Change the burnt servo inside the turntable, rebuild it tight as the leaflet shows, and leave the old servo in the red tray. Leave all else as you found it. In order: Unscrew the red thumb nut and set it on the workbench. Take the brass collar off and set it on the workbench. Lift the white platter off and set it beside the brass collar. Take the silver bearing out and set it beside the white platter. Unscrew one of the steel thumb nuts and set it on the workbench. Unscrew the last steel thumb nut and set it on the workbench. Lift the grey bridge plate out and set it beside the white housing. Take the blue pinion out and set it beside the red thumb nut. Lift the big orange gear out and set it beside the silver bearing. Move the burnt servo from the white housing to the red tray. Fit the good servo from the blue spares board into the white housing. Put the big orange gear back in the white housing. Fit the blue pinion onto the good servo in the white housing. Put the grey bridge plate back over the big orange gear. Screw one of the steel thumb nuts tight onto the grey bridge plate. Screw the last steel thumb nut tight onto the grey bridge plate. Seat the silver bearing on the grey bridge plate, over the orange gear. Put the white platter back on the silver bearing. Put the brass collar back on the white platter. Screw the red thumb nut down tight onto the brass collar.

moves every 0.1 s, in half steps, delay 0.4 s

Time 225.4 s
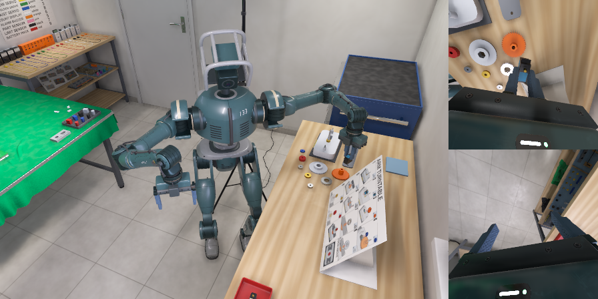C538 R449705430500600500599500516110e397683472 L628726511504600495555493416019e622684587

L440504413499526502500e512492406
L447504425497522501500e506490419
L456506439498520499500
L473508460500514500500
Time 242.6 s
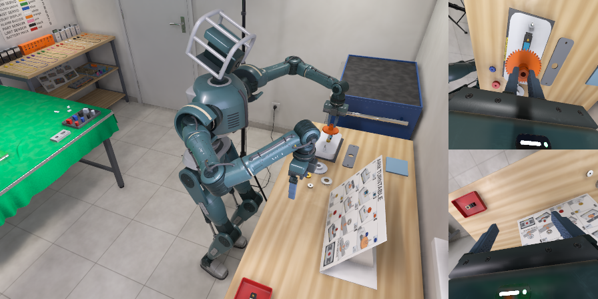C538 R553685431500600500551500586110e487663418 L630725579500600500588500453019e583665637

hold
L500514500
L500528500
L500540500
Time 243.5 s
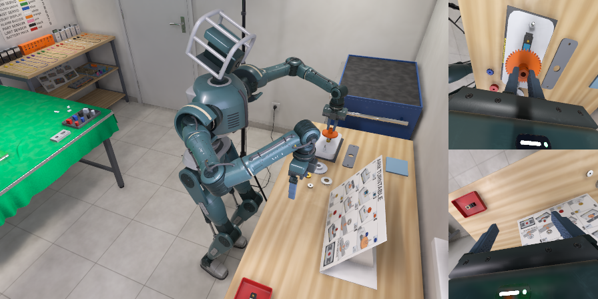C538 R553685431500600500551500586110e487663418 L630733579500600500588500453019e583668636

L498506499
hold
hold
L500502500500500500520
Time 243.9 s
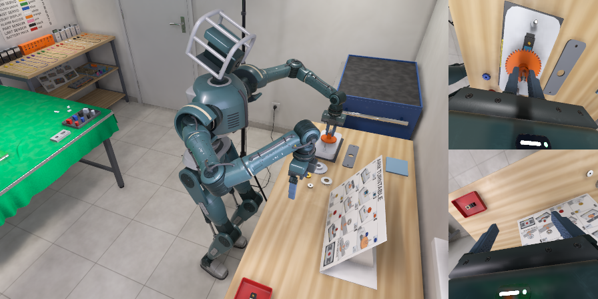C538 R553685431500600500551500586110e487663418 L630740579500600500588500453019e584669636

L500500500
hold
hold
hold
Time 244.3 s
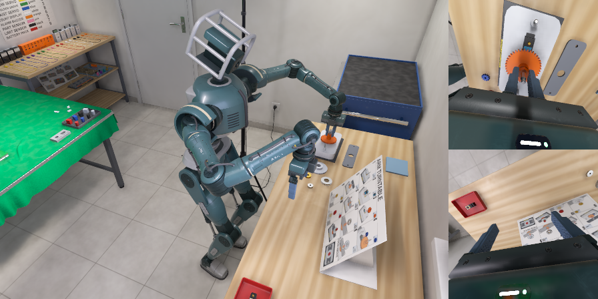C538 R553685431500600500551500586110e487663418 L630740579500600500588500453023e584669636

hold
hold
L493482497
L484468488
L458478466
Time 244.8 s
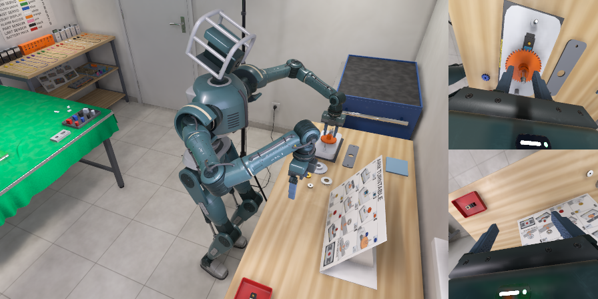C538 R553685431500600500551500586110e487663418 L630740579500600500588500453039e584669636

L429498450
L410514456e499498502
L400522472
L402528497
L405540516
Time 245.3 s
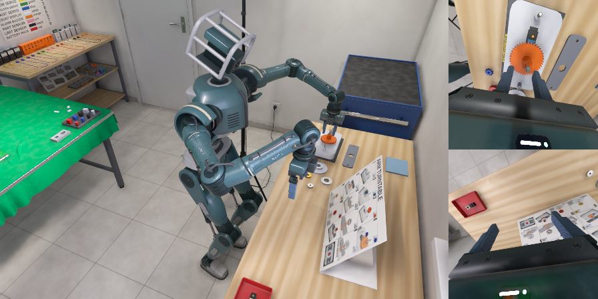C538 R553685431500600500551500586110e487663418 L624736574500600500588500453039e583668636

L435554520499502502500
L463562513
L484552506
L496532500
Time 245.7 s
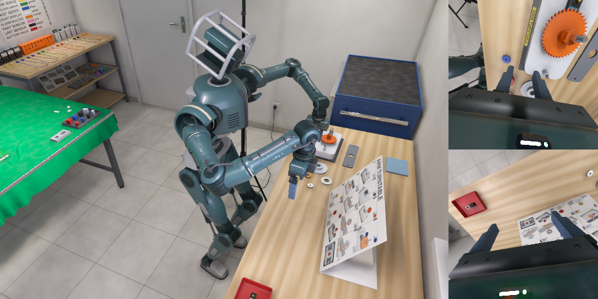C538 R553685431500600500551500586110e487663418 L605740569501600500588500453039e581669639

L500516500
hold
hold
L500500500
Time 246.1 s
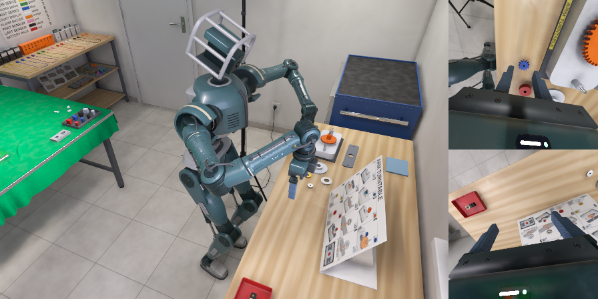C538 R553685431500600500551500586110e487663418 L595752572500600500588500453039e579671641

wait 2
L502518501500498500500
L502534501
L500534500
L501522498
L500512500
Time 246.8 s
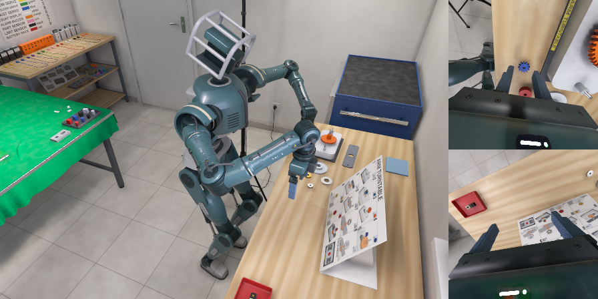C538 R553685431500600500551500586110e487663418 L595754572500600500588500453039e580673640

hold
hold
hold
L500500500500500500476
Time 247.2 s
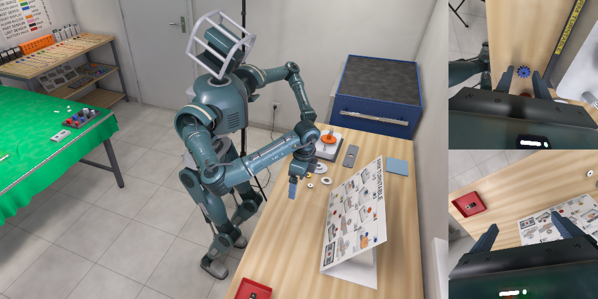C538 R553685431500600500551500586110e487663418 L596760572500600500588500453039e581674639

hold
hold
hold
hold
hold
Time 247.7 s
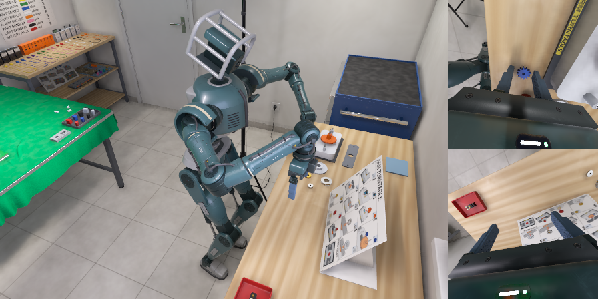C538 R553685431500600500551500586110e487663418 L596761572500600500588500453029e581674639

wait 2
L500480500
L502458501
L509432509
L520418523
L542430547
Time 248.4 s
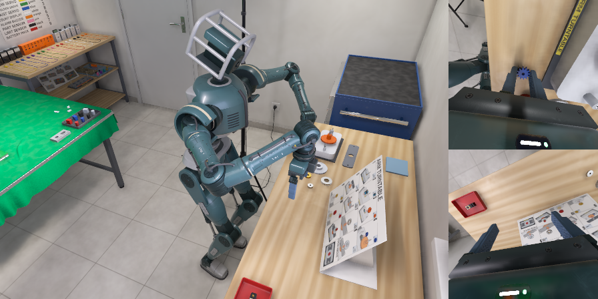C538 R553685431500600500551500586110e487663418 L596759572500600500588500453025e580674639

L562458566
L582482569
L592494558
L600496537
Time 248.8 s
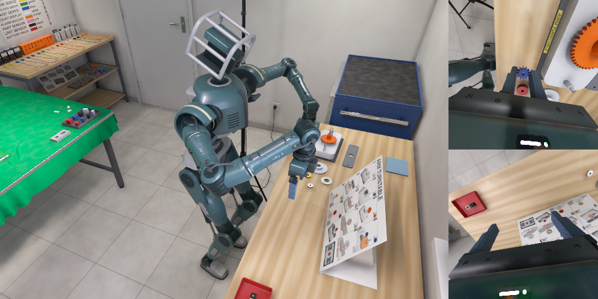C538 R553685431500600500551500586110e487663418 L600744577500600500588500453025e575669646

L602498519e540498464
L594498508
L577498502
L545508500
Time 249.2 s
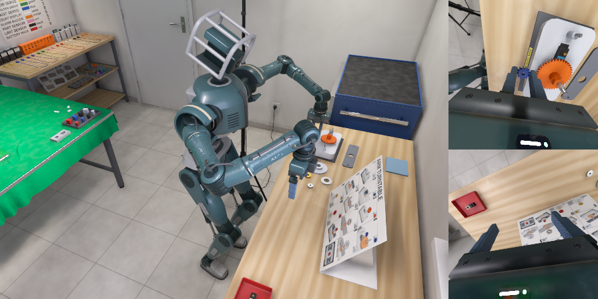C538 R553685431500600500551500586110e487663418 L620741590499600499588500453025e574668647

L518516500
L503514499
hold
hold
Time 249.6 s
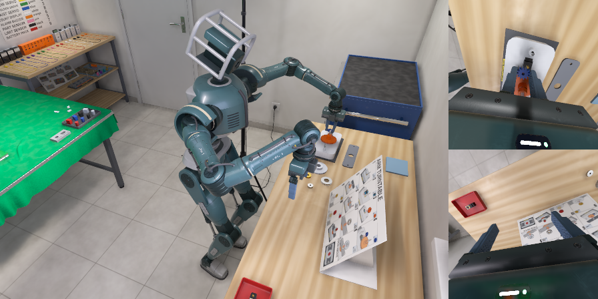C538 R553685431500600500551500586110e487663418 L636741591499600500588500453025e581668639

L500500500
hold
hold
hold
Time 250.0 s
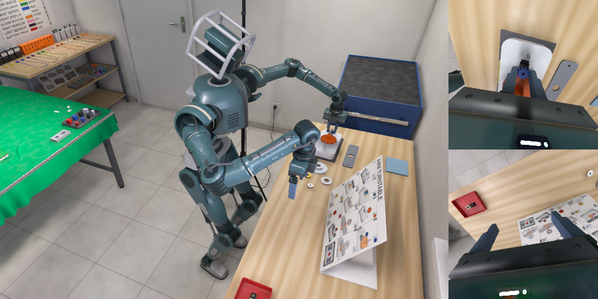C538 R553685431500600500551500586110e487663418 L636743590500600500588500453025e582669639

L500508500
L502514501
L502516501
L500514500
L500512500
L500508500
hold
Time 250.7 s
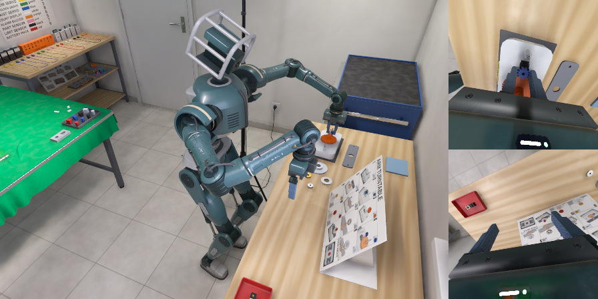C538 R553685431500600500551500586110e487663418 L637745591500600500588500453025e582669638

hold
L500502500500500500540
L500500500500500500540
L500500500500500500540
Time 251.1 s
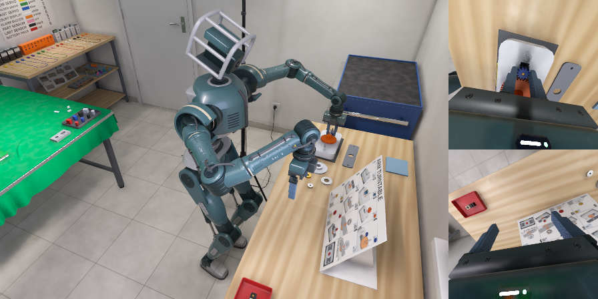C538 R553685431500600500551500586110e487663418 L637747591500600500588500453025e582670638

L500500500500500500540
L500500500500500500540
L500500500500500500537
hold
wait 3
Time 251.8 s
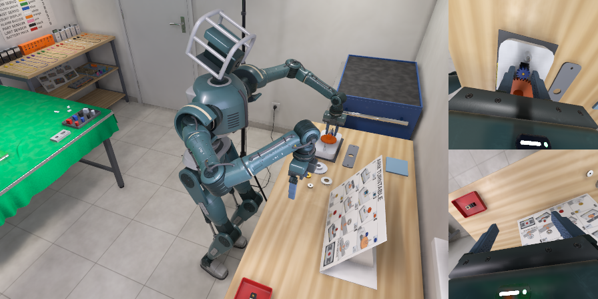C538 R553685431500600500551500586110e487663418 L637747591500600500588500453043e582670638

L506482496
L518466491
L545468471
L571486450
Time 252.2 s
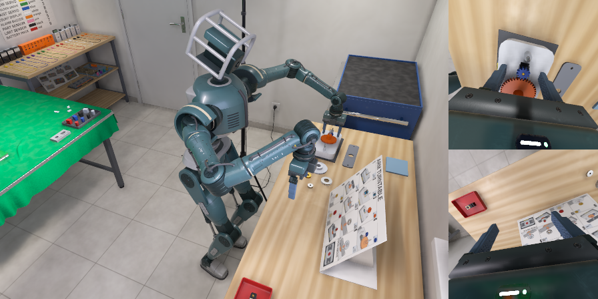C538 R553685431500600500551500586110e487663418 L637747591500600500588500453067e582670638

L579496429
L564504418
L542510405500502500500e538508399
L520522405
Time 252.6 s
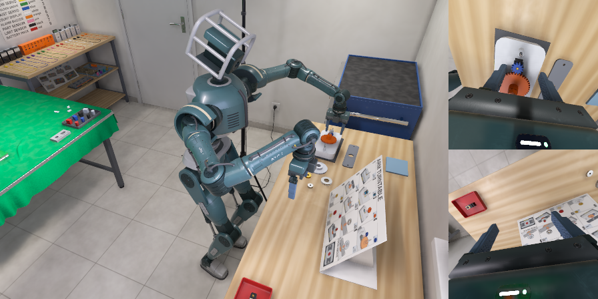C538 R553685431500600500551500586110e487663418 L644741586500600499588500453067e588670630

L509542427
L504560460501500498500
L502552483
L500532496
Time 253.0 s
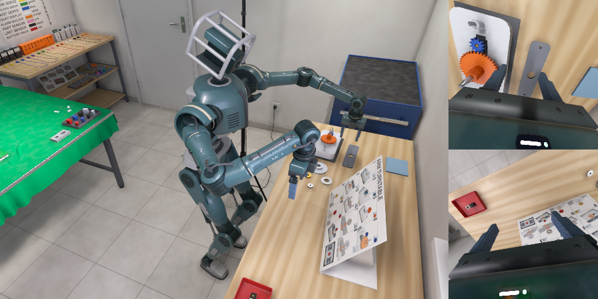C538 R553685431500600500551500586110e487663418 L656742568499600499588501452067e596673608

L500514500
L500506500
hold
hold
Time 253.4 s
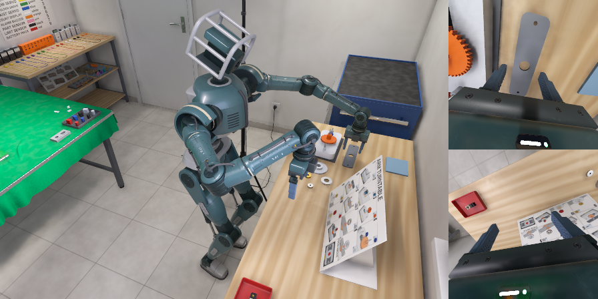C538 R553685431500600500551500586110e487663418 L656753559499600500588500452067e597678601

hold
L503516499
L504530500500498500500
L503530499
L502522501
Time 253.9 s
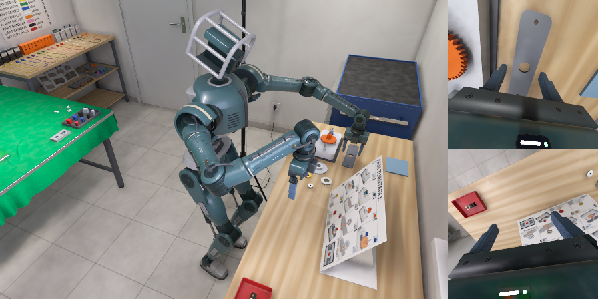C538 R553685431500600500551500586110e487663418 L656754559500600500588500452067e597679601

L500512500
hold
hold
L500500500
